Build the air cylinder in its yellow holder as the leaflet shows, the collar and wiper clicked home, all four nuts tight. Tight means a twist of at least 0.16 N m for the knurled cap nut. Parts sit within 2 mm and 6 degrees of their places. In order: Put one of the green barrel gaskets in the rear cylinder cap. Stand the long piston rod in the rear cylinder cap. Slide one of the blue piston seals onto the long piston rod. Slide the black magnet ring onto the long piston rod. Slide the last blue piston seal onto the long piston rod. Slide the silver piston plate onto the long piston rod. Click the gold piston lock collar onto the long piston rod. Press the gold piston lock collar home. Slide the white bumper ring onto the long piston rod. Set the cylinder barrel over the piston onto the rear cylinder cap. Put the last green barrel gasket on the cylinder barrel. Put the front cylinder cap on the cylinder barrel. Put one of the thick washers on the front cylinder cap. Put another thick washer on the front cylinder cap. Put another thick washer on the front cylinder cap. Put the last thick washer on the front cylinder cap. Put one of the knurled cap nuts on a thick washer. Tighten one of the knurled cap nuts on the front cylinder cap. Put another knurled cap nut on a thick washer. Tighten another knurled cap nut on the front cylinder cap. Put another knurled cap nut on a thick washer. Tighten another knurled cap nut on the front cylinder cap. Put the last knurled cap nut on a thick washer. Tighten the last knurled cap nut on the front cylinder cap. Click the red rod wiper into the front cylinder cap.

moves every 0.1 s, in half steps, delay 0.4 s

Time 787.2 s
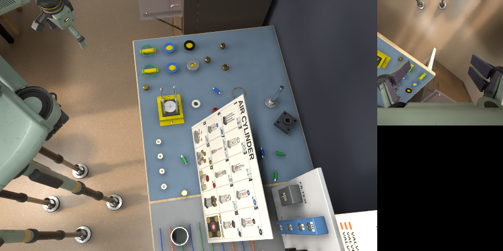C571 R406721406500600500424500564120e328702395

hold
R500494500
R500480500e500482500
R500464500e500464500
R500454500e500454500
R500454500e500456500
R500464500e499462501
R500480500e497476500
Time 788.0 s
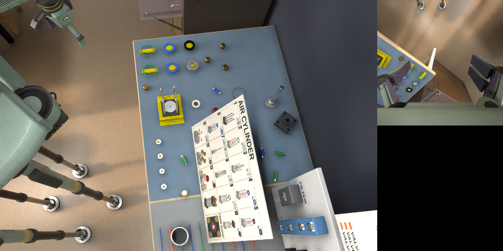C571 R406716406500600500423500564120e328698395

hold
hold
hold
hold
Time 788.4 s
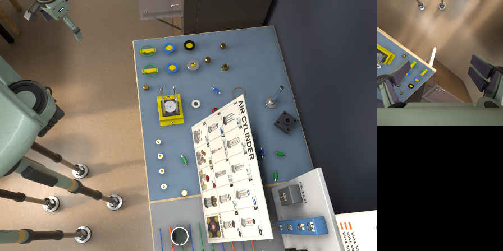C571 R406709406500600500423500564120e328690395

R517514500500482500460e503482492
R537532500500462500460e513478499
R561552498500440500460e530490524
R578564498500424500460e545496542
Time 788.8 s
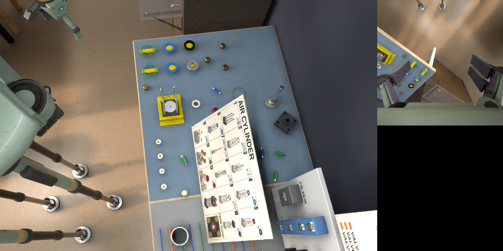C571 R407709406500600500423500564120e328690395

R586570501500414500466e553496546
R591574500501410499500e562494545
R589574498501410499500e568500548
R589574498501410499500e572514555
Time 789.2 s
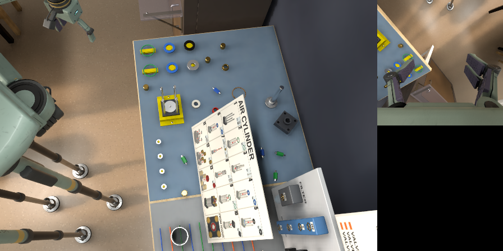C571 R418719406499600500405499530098e333687399

R591574500501410499500e582536565
R591576500501410496500e585536556
R592574498501410496500e585534548
R592574498501410499500e588526539
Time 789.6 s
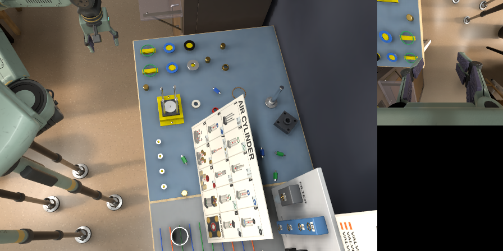C571 R439736406499600500409499458073e348687409

R589572498501412499500e591536536
R579568500501420499500e578530526
R557560500500444497500
R531546500501468499500
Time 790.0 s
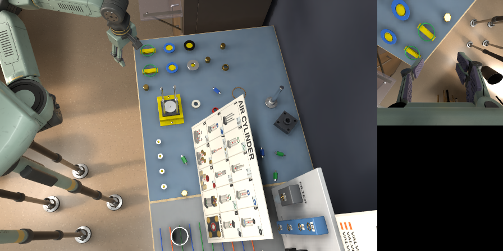C571 R458752406499600500453499412073e367693420

R513526499501486499500
R506508500
hold
R500500500
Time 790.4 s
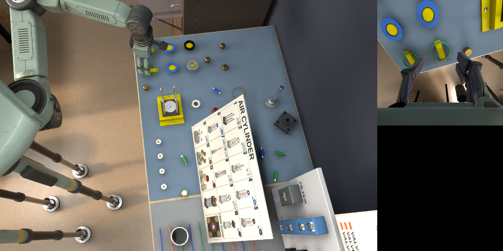C571 R467763406499600500486500401073e380698424

R500504500
R499520499
R496536499
R497542497
R499538499499500499476
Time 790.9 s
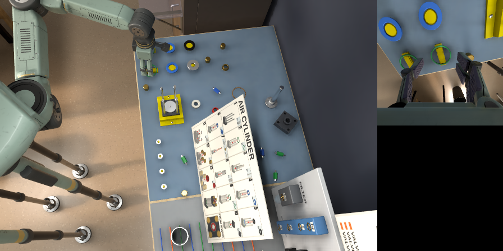C571 R468764406500600500488500401073e380699424

R499524499
R499510501
R500502500
hold
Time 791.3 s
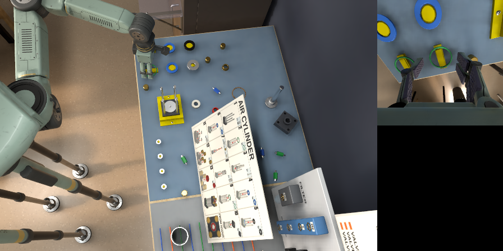C571 R468772406500600500488500401072e380702425

hold
R500488500
R500472500500500500493
R501438499500498500504
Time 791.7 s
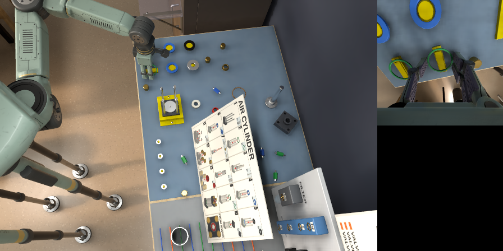C571 R467773406500600500488500401055e380703425

R501410496
R506390489501498501500
R510388479501498501500e517470491
R517390466500494500500e533482496
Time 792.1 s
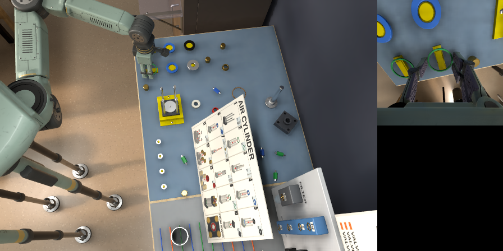C571 R467769406500600500488500401055e379700424

R522400452499492501500
R532420433499488501500e555458484
R542438415500486500500e576476488
R548466404500484500500e585486488
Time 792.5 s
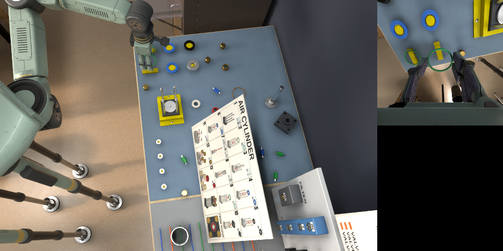C571 R469746403501600500490501401055e382693422

R550488401500482500500e592496487
R553498395500482500500e599500483
R549502399499484499500e590496477
R536510423499486499500e571506483
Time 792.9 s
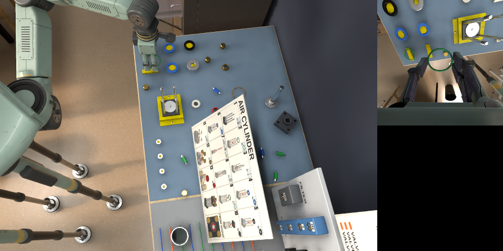C571 R476731388500600501499501400055e396687420

R522516452499490499500e551524494
R511516480e527526501
hold
hold
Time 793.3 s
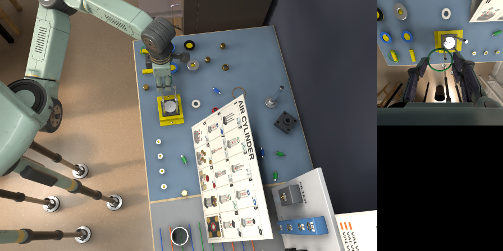C571 R487730367500600501511501401055e414686415

hold
R497504500
R497508500
R497522500
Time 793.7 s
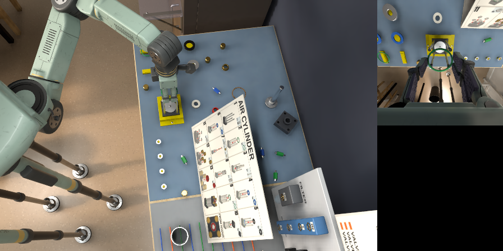C571 R489733363500600500514500401055e418689416

R499538501
R500548500
R500550500
R500560500
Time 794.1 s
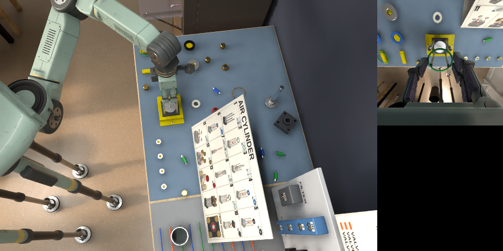C571 R489735363500600500514500401055e417690416

R500568500
R500564500
R500554500
R500542500
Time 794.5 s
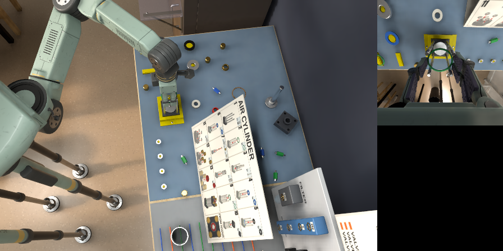C571 R489744363500600500514500401055e418695418

R500532500
R500518500
hold
hold
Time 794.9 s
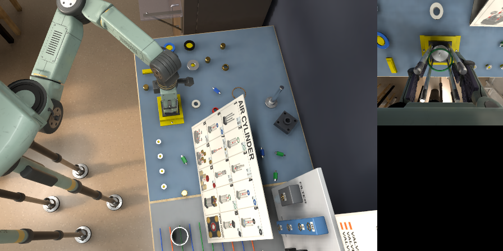C571 R489758363500600500514500401055e418700420

hold
R500500500500500500515
R500500500500500500511
hold
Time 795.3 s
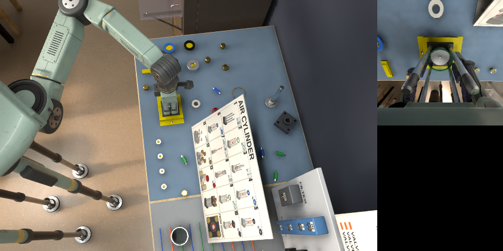C571 R489760363500600500514500401055e418701420

hold
hold
hold
R500474500
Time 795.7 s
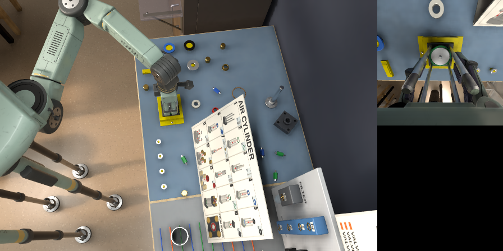C571 R489760363500600500514500401066e418701420

R500448500
R500422500e497472492
R500408500
R500402500
R501404493499500501518
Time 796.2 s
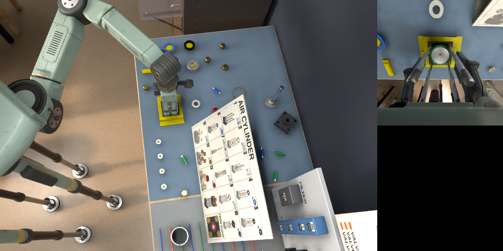C571 R488753363500600500514500401066e418698419

R506422469
R510444439
R514470418e556474460
R515490405e576504463
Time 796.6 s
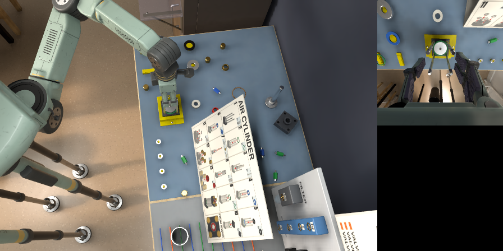C571 R488735363500600500514500401068e417690416

R512532419e569526476
R510570439500502500500e549532487
R505594463e531536497
R503604477
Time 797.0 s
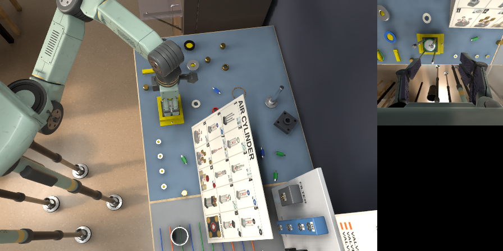C571 R492728345500600500514500401084e428686409

R501604490
R500598497
R500578500
R500558500
